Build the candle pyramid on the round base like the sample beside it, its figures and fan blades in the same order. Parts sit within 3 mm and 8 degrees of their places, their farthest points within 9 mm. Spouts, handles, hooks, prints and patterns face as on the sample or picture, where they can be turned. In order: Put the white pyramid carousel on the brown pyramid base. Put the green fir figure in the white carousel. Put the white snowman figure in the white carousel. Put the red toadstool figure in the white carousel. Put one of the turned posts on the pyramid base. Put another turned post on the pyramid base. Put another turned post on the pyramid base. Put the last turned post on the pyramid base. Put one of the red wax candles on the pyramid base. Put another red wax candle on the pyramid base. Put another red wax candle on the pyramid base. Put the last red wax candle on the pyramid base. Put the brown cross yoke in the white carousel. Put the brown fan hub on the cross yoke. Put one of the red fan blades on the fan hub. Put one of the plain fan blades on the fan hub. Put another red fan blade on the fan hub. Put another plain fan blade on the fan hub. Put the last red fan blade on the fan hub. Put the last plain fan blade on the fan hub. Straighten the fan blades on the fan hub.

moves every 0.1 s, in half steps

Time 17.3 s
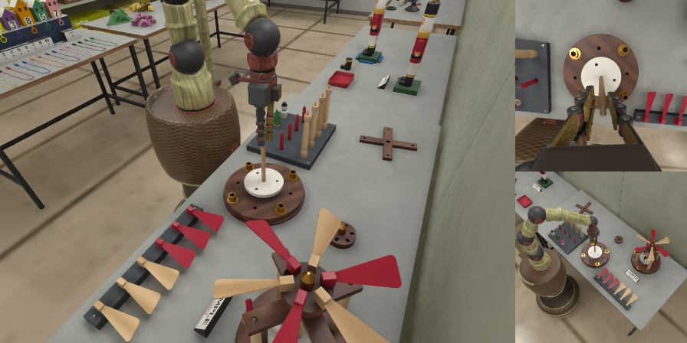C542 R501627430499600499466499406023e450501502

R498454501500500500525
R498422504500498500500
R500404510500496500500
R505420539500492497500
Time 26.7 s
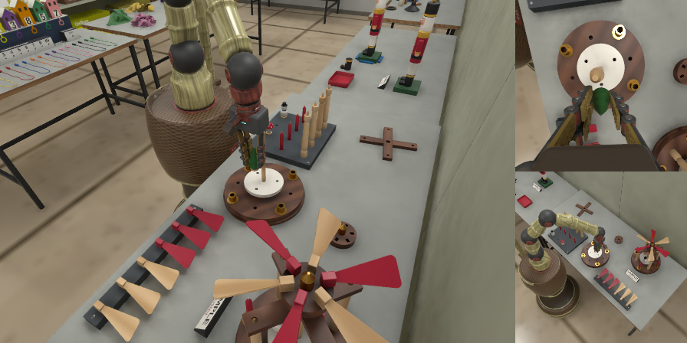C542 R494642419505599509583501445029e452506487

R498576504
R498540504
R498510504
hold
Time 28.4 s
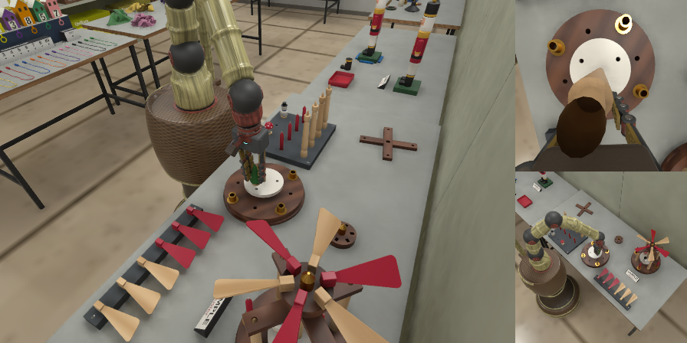C542 R494656420506599509584500445029e456512480

R498522501
R498516504
R499514506498500501500
R499514506497498502500
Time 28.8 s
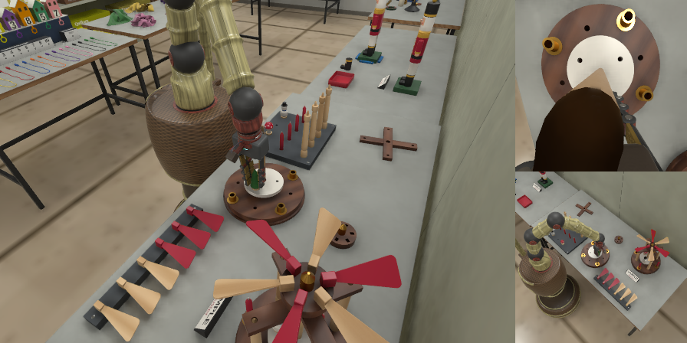C542 R494661420505599509584500445029e458515477

R501516504497498502500
R499522506497500502500
hold
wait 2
R498504504
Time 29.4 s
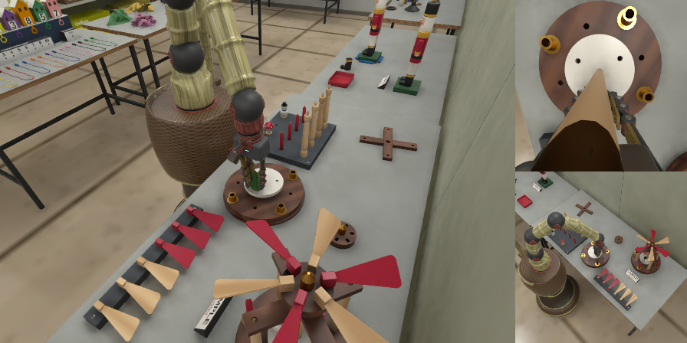C542 R495662420505600508584500446029e459515476

R498498504498500501515
hold
hold
hold
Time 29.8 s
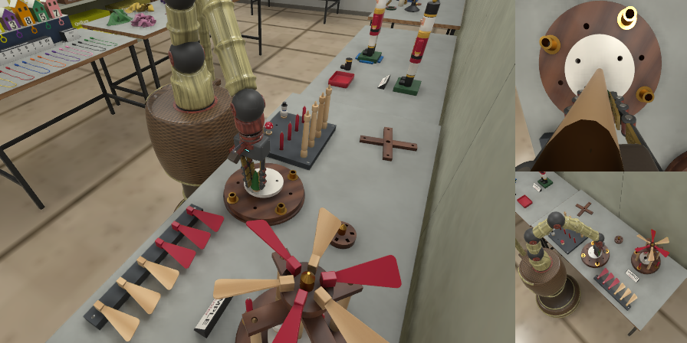C542 R495662420504600507584501446031e458515477

hold
hold
R498492501
R497476500
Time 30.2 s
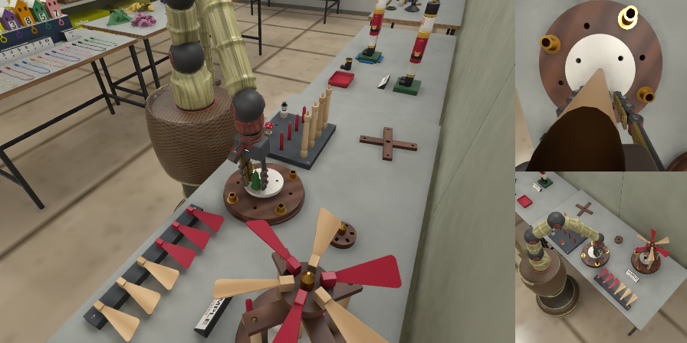C542 R495662420504600507584501446044e458515477

R498460497
R495446496
R495436496500502500506
R496418498500508500500
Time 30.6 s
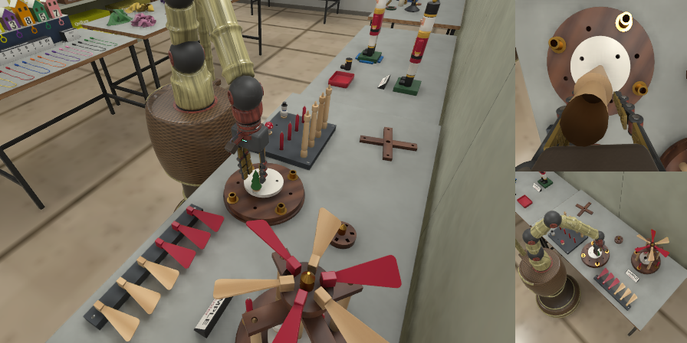C542 R494654419504600507584500446044e455511482

R498402501500512500500
R501392502500514500500
R500390503501514502500
R500392503501514502500
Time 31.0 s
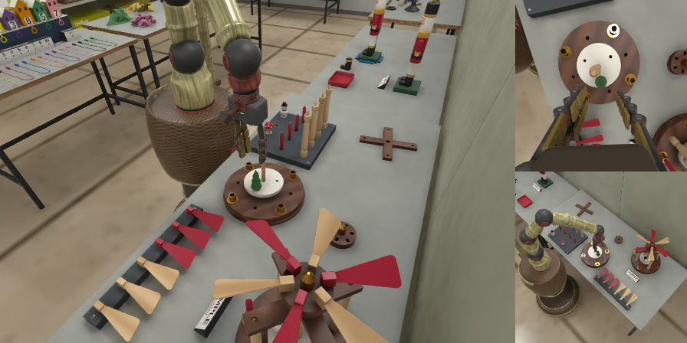C542 R494633419505600506579500438050e450503492

R501392502500516500500
R502392509502518499500
R504396522503520500500
R511416547501526502500
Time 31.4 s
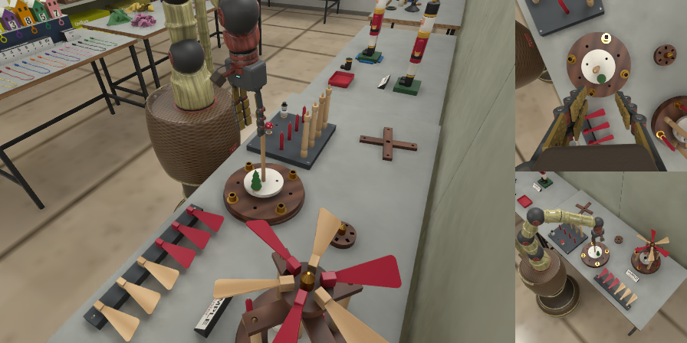C542 R494607420506600506569500428050e445498502

R519442574500530500500
R522482594500530500500
R523514599500530500500
R524534597502528499500
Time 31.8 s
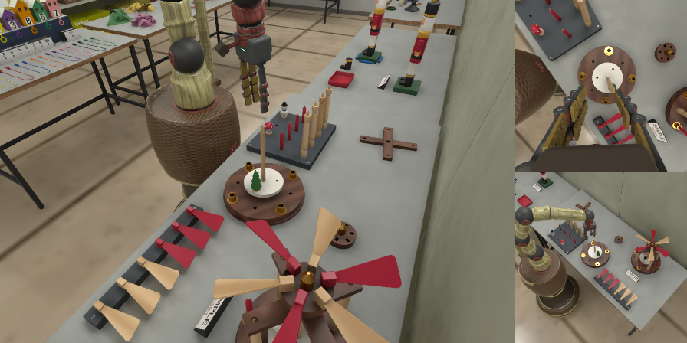C542 R499602438506600503551500414050e439495516

R523540596502524499500
R521540597503524500500
R521540597503524500500
R523540596502524499500
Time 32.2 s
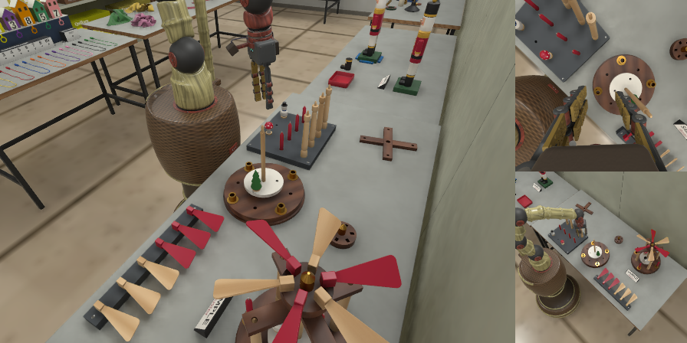C542 R504611459506600502534500406050e435495525

R523542596502524499500
R520542595502524499500
R522542594502524499500
R522540594502526499500
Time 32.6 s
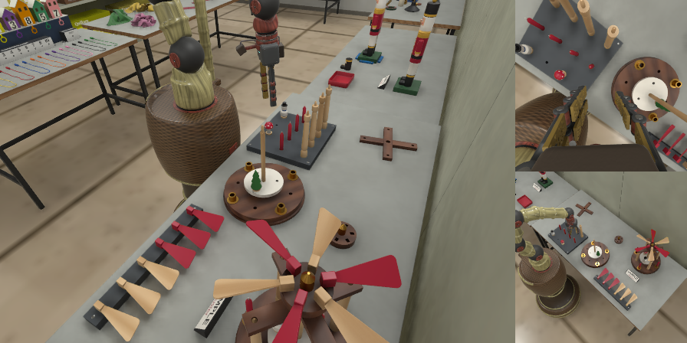C542 R509620479506600500516499401050e431495529

R523540596503526498500
R523540596503524498500
R520542595503524498500
R520542595502524499500
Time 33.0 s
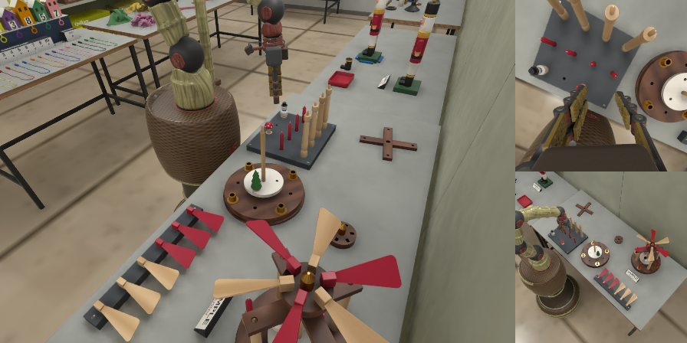C542 R514629500507600499496499400050e431496528

R522542594502524499500
R521542597503524498500
R521540597503524498500
R520540595504524499500
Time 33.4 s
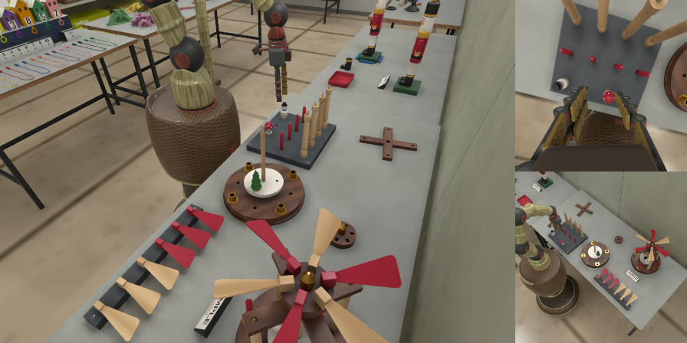C542 R519639521507600497478498402050e439497528

R522544594504524499500
R522548591503524498500
R520552588503524498500
R514554570504522499500
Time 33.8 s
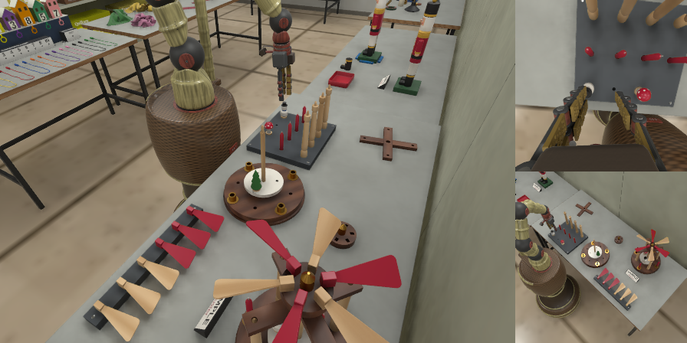C542 R524649540506600496460499408050e452501532

R508554550504518499500
R504534525
R500510507502502499500
hold
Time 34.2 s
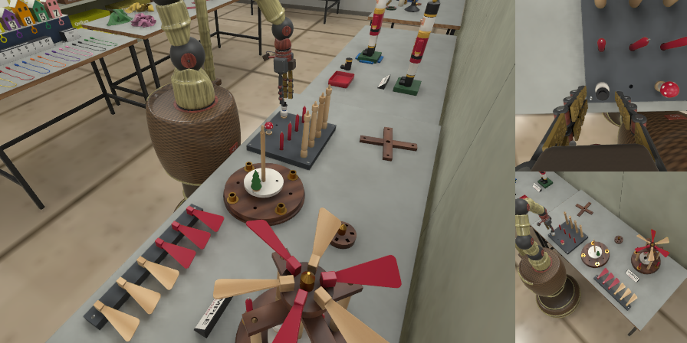C542 R525657547506600496453499412050e460504535

R497496500502500499500
R497502500
R498520497
R496540495
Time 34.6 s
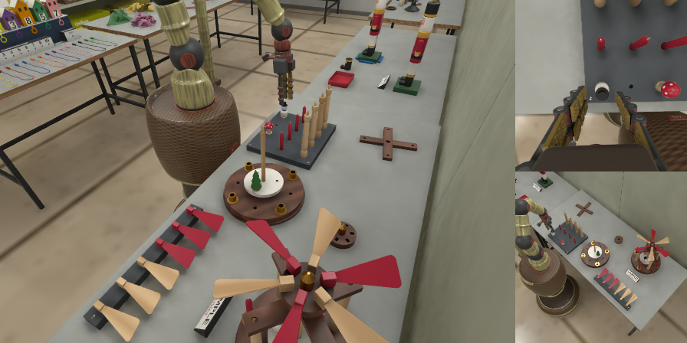C542 R525659547506600497453500412050e461505535

R495554496502500499500
R496558498
R496554498
R497544500
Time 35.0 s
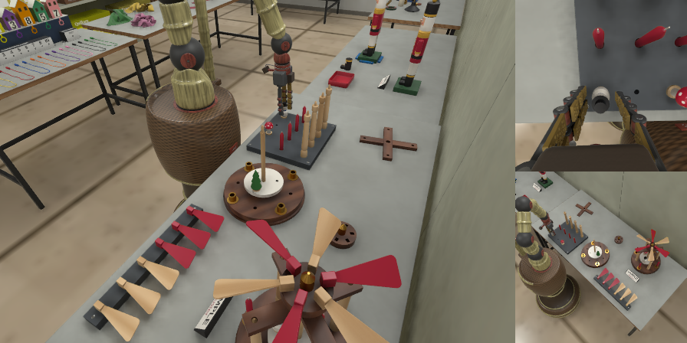C542 R525671546506600497453500412050e471510537

R497522500
hold
R496496498
R497498500500500500460
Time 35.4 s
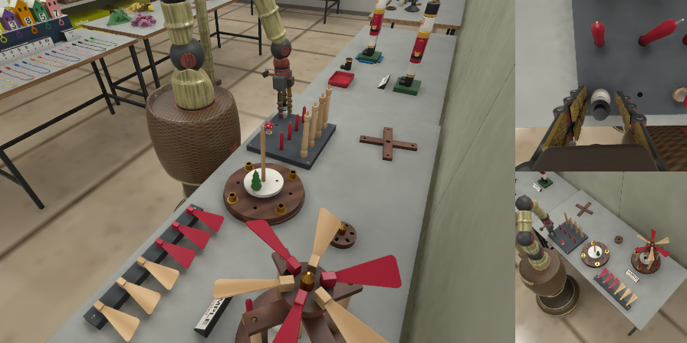C542 R525675546507600497453501412050e473512538

R497498500500500500460
R497496500500500500460
R497496500
hold
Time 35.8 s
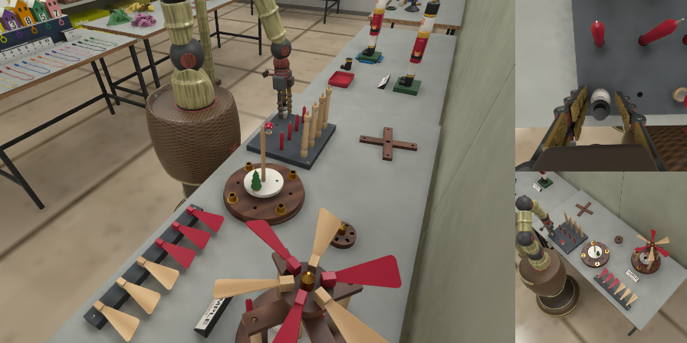C542 R525675546506600497453501412047e474512538

R497498500500500500460
R499498498500500500460
hold
R497496500
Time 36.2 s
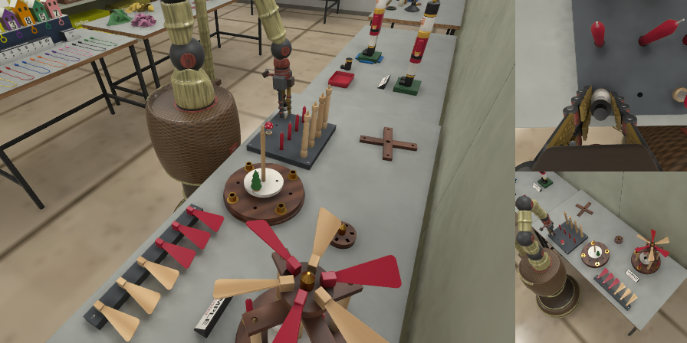C542 R525675546506600497453500412031e474512538

hold
hold
hold
hold
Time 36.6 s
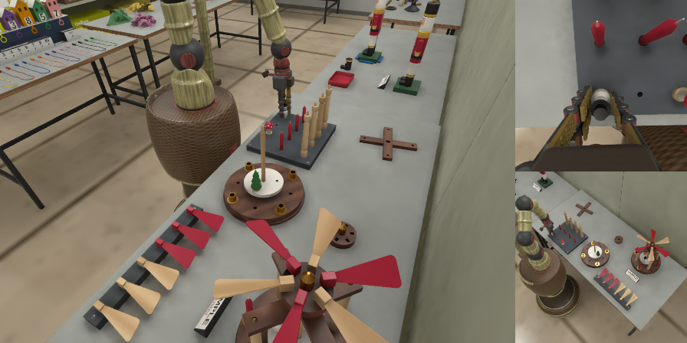C542 R525675546506600497453500412030e474512538

hold
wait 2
R496496498
hold
hold
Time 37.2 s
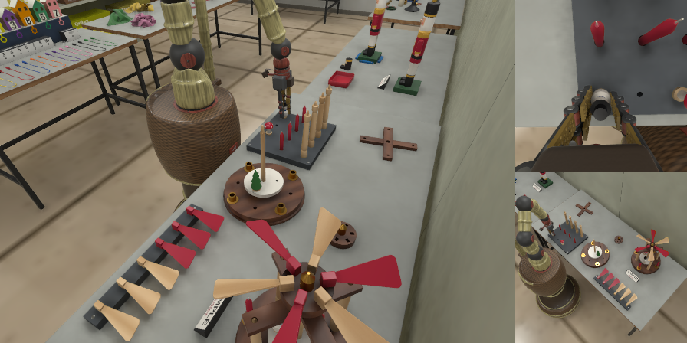C542 R525675546506600497453501412030e473512538

R496476498
R496452498
R496422495
R497404492500504500500
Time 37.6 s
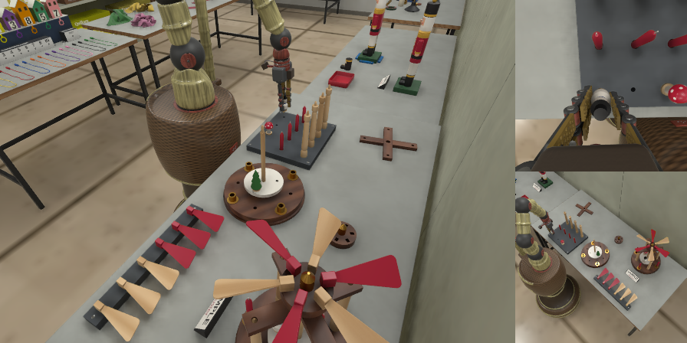C542 R524663546507600497452501412030e466507536

R491404472500508500500
R483418445500512500500
R476448415498514501500
R471476399498516501500
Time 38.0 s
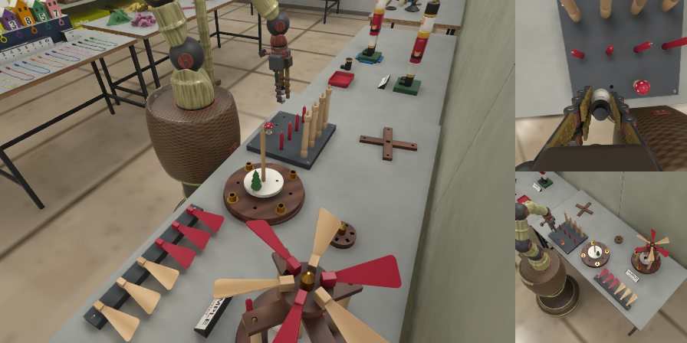C542 R520649532507600498445502417030e449500530

R469492390497516500500
R468496389496516501500
R466496390496518501500
R466494390496518501500
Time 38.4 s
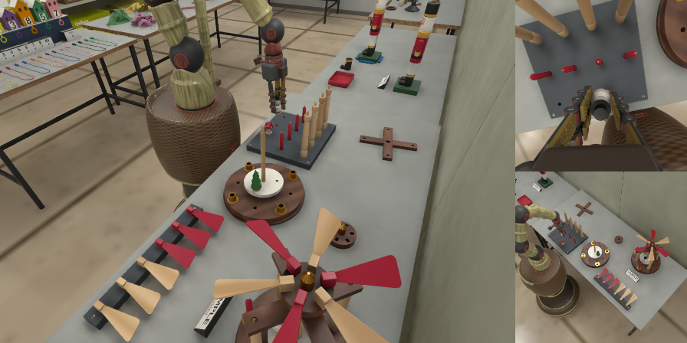C542 R514648509506600497435502424030e444499526

R466494390496516501500
R466496390496516501500
R466496390496518501500
R466494390496518501500
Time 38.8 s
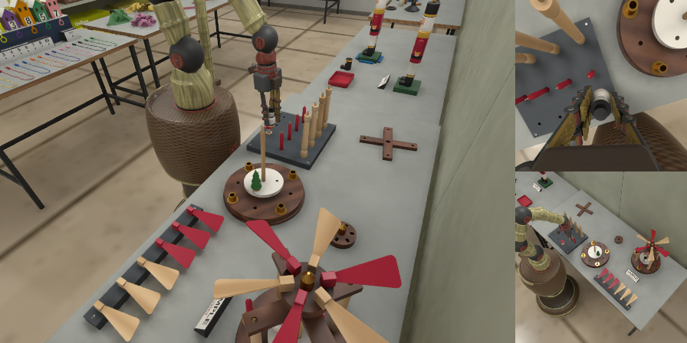C542 R508647486506600495426502433030e443499522

R465494388496516501500
R465496388496516501500
R466496387496516501500
R466496390497518502500
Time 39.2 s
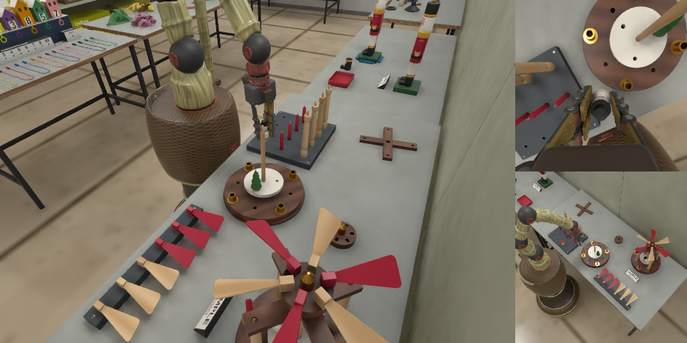C542 R501647462506600494419501442030e445500516

R466496390498518501500
R469502393497516500500
R473520412496514501500
R480536437496510501500
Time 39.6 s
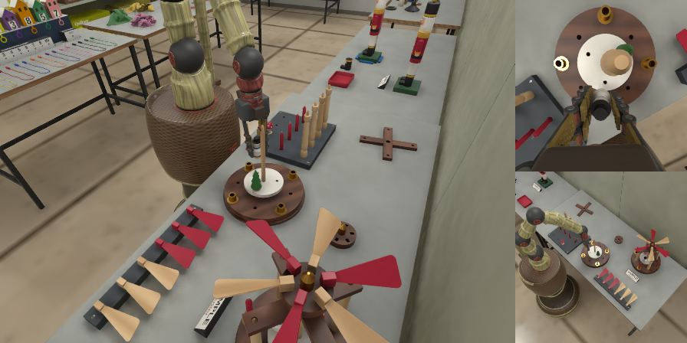C542 R495650442505600493413501452030e449502505

R488528469496506501500
hold
hold
R500496503500500500500
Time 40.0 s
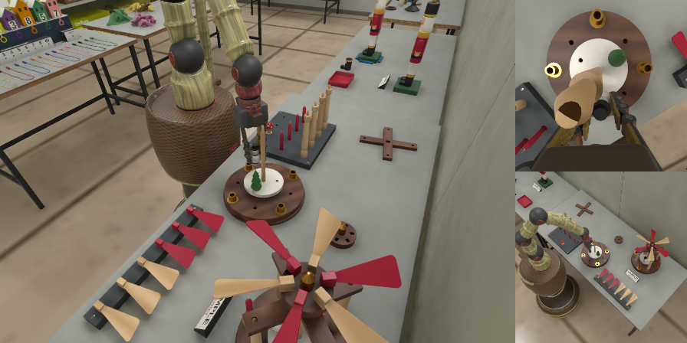C542 R494652440504600492412500453030e451504501

hold
hold
hold
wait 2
R500498503
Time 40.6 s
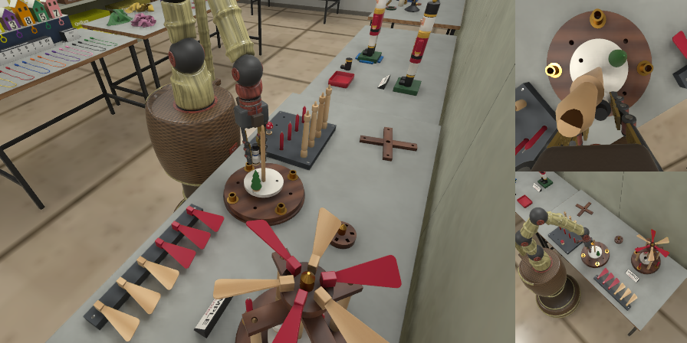C542 R494653440504600492412500453030e451504501

hold
hold
R498496501
hold
R498504501
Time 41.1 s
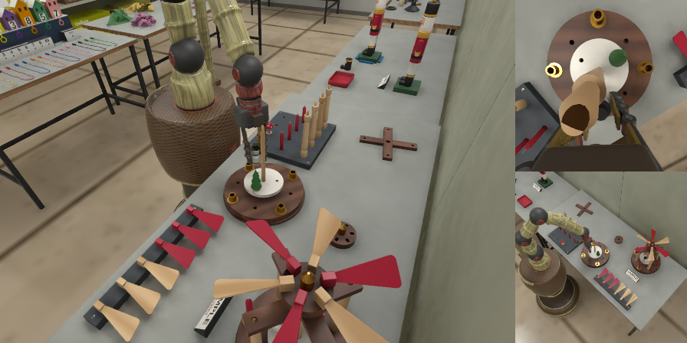C542 R494653440504600492412500453030e451504501

R501518502
R501530502
R501532502500502497500
R501526502
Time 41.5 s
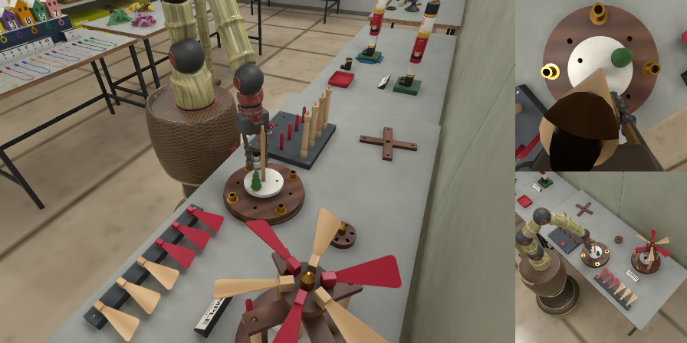C542 R495659440505600493411501454030e454507497

R497518502
R498514501500500500500
R498514501501500502500
R498516501504500502500
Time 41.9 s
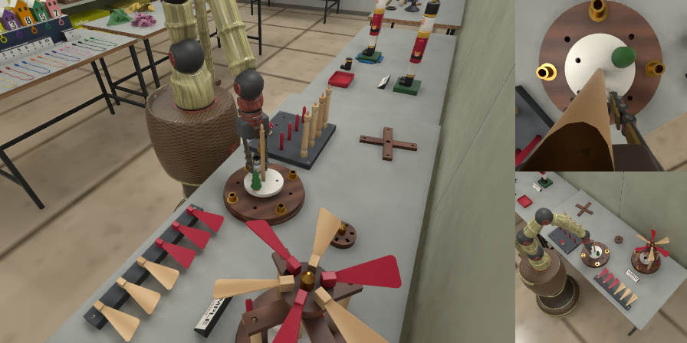C542 R495662440505600493411501454030e456508494

R497522502
R497524502504500502500
hold
hold
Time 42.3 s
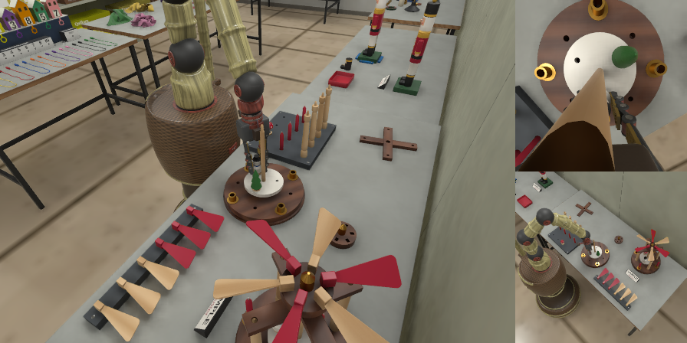C542 R495664440505600494411501454030e457509493

R498506501
R498498501501500502516
R498496501
hold
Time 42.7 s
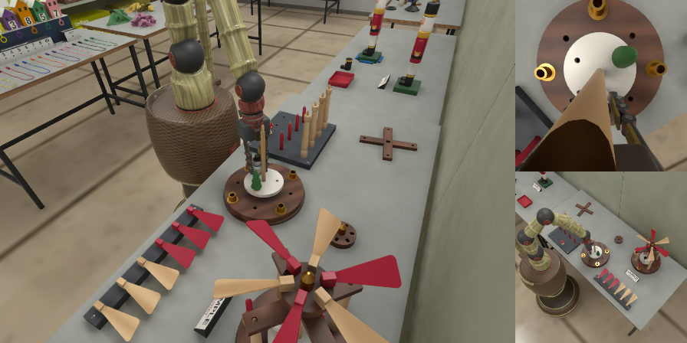C542 R495664440504600494411501454030e457509493

hold
hold
hold
hold
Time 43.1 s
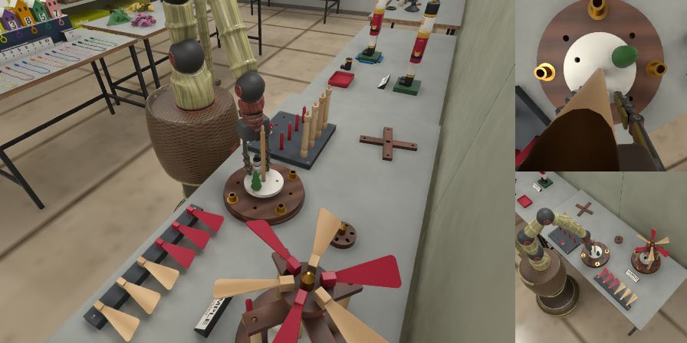C542 R495664440504600494411501454046e457509493

hold
R500494503
R498480504
R495462506
R494446509
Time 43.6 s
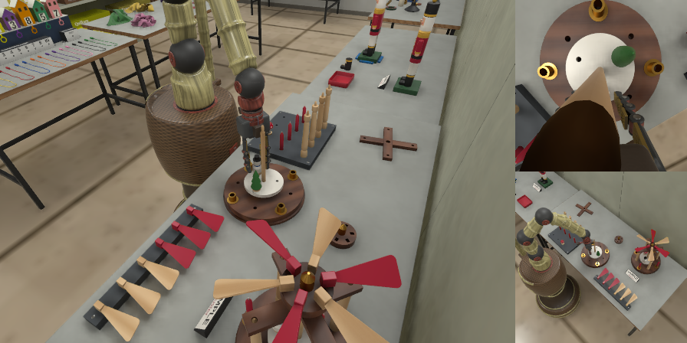C542 R495660440504600494411501454046e455507496

R494436509500500500508
R498420507501504502500
R500408507501512502500
R503416528500526500500
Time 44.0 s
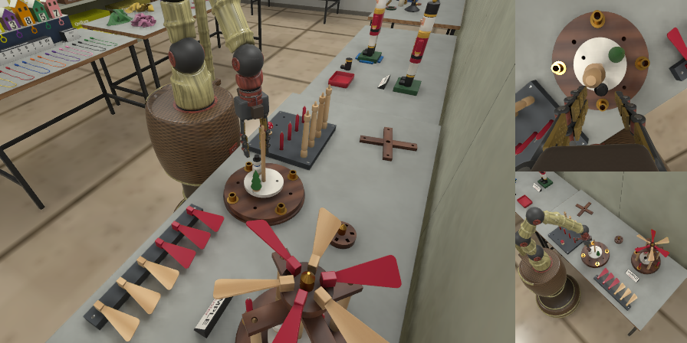C542 R495644442503600494410500457052e448501506

R507436552500538500500
R510472576500548500500
R515506589503552500500
R516524596503552500500
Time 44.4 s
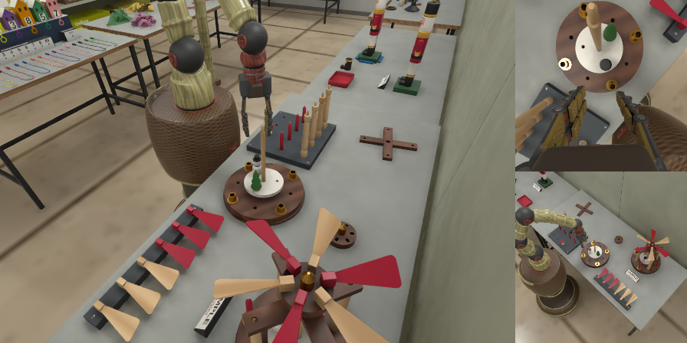C542 R497637456501600493401500489054e442498517

R517528598502552499500
R515528599502554499500
R514528600502554499500
R514528597502552499500
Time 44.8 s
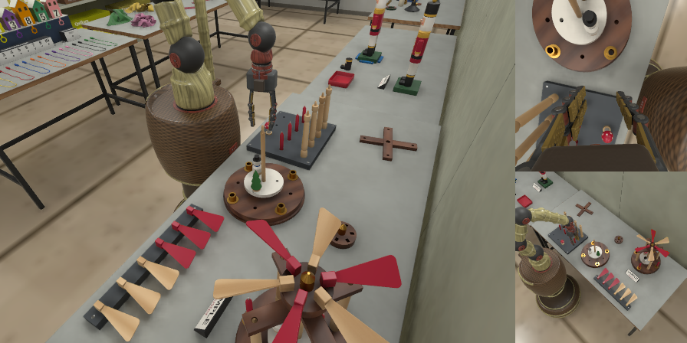C542 R501643477498600492404500529054e441499522

R514528597503552500500
R517528598504554499500
R515530599503554498500
R514532597502552499500
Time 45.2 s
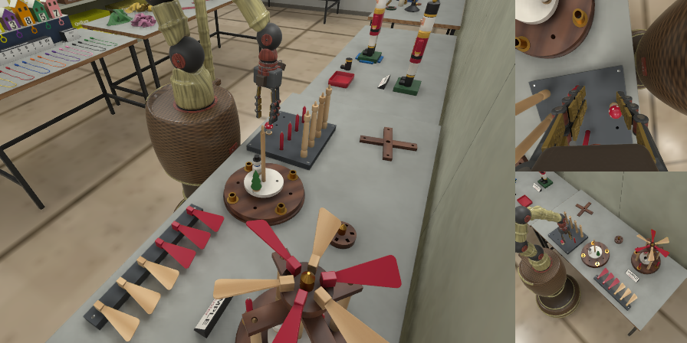C542 R504649498495600493423500564054e444500524

R512536591503550500500
R511544570504542499500
R507550545503530498500
R501534522503516498500
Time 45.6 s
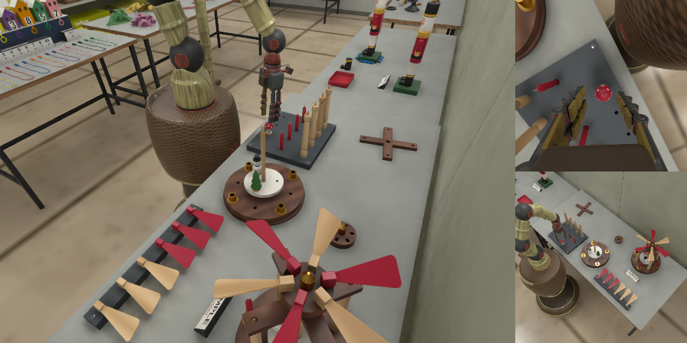C542 R507657513493600495444500583054e454503525

hold
hold
hold
hold
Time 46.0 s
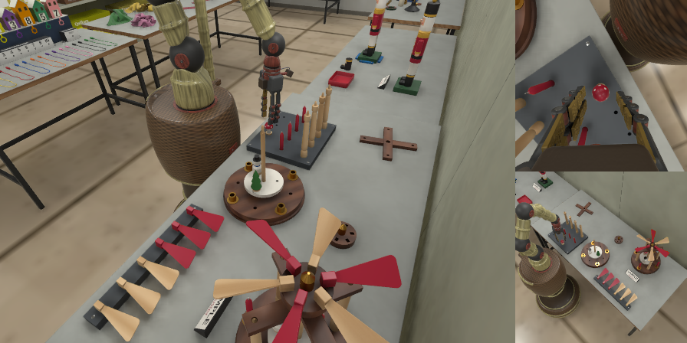C542 R507660515493600496448500585054e455504525

hold
hold
R498498497
hold
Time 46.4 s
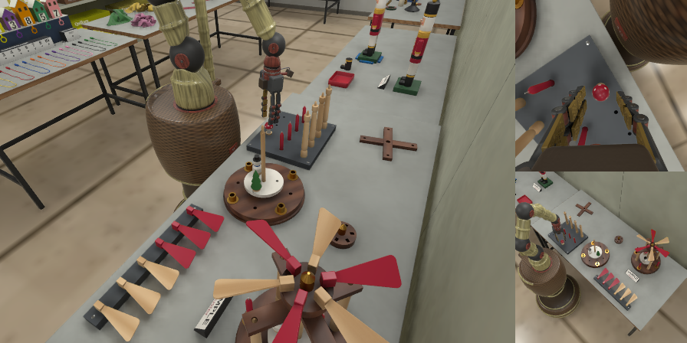C542 R507661514493600496448500585054e455504525

R497498500
hold
hold
R496526498
R493554498
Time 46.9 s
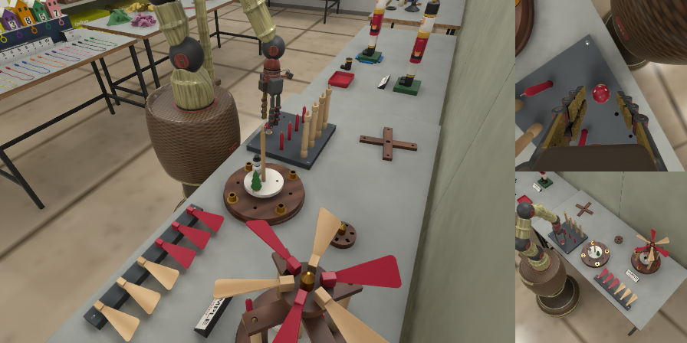C542 R507665514493600496448499585054e457505525

R493564498
R498554497
R496530498
hold
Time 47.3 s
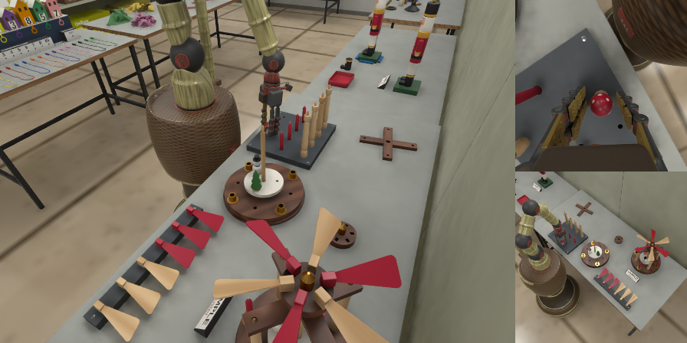C542 R507675514493600496448499585054e467511523

R496496501
R497498500500500500460
R499498498500500500460
R499498498500500500460
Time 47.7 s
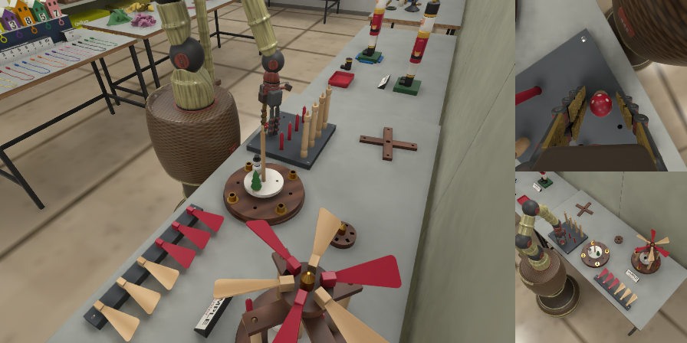C542 R506675514493600496448499585054e467511523

hold
hold
R497496500500500500460
R497496500500500500460
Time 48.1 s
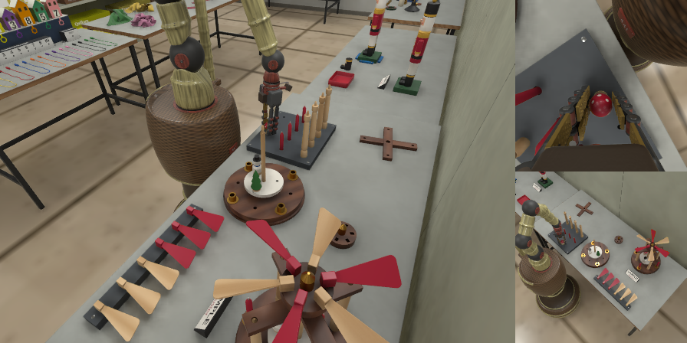C542 R506674514493600496448499585035e467511523

R500498500500500500461
hold
R497498500
hold
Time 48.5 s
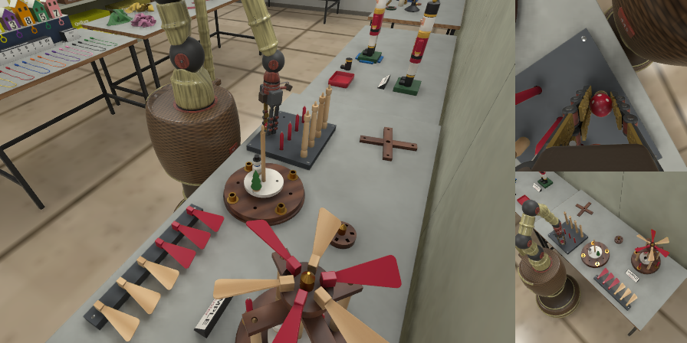C542 R506674514493600496448499585033e467511523

hold
hold
hold
R499476498
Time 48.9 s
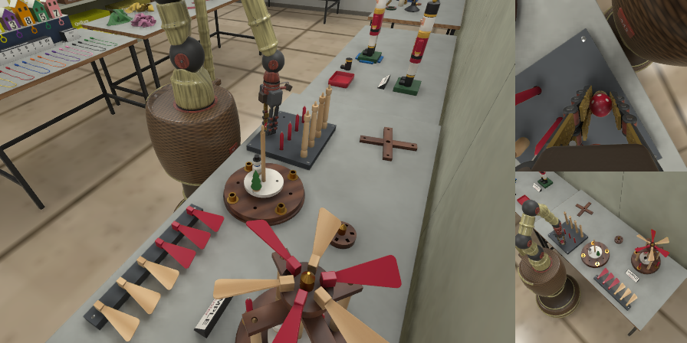C542 R506674514492600496448499585031e467511523

R499452498
R500422497499504498500
R498404494500508500500
R507396480501512502500
